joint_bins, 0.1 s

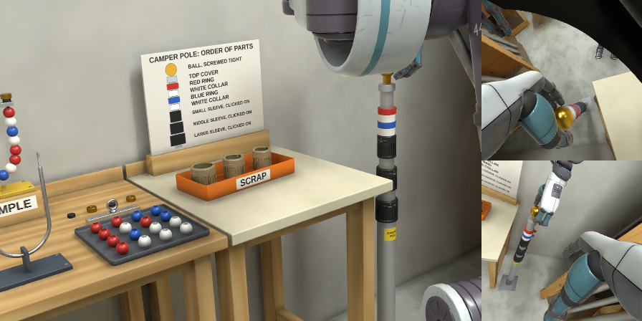R joints 7 106 9 134 70 -56 58, 540 -364 1167, 0 0 -100, 100 0 0, 119, tips 21 -14 152, 30 130 154, 6 130 155. L joints 106 -5 -87 49 96 -91 -84, 792 -181 1109, 37 33 -87, 65 58 49, 61, tips 21 -17 153, 30 -98 155, 5 -99 155. Torso joints 526. Camera -815 522 1367, 95 -15 -29, -18 -98 -7

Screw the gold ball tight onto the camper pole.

129 128 128 128 128 127 128 255 128 128 128 128 128 128 128 128 128 129 128 127 125 128 133 169 131 128 128 128 128 128 128 128 128 128 128
